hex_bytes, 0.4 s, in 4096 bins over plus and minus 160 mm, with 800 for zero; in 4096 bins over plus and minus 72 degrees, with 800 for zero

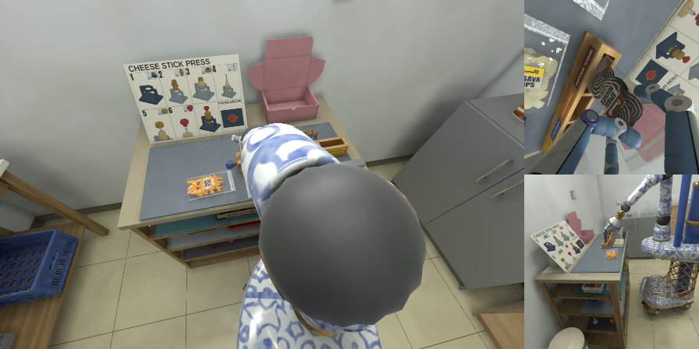R -30 503 474, -8 74 66, -16 -67 73, 62, tips 0 28 102, 39 22 146, -39 22 147. Base. Camera 1437, 0 82 58, 100 0 0

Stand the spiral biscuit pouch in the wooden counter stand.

8007EA81A80080080092A800800800800800800800800800800800800
